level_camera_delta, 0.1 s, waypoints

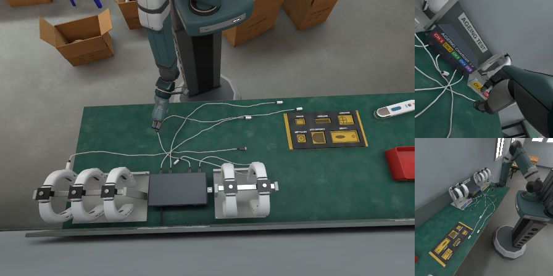R -238 850 356, -29 92 -25, -19 -32 -93, 14, tips 15 27 124, 16 69 126, 6 44 74. Base. Camera 989, -3 94 33, 100 3 0

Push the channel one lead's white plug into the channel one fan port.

R511503489503491507501t500500500i500500500m500500500 B500500500
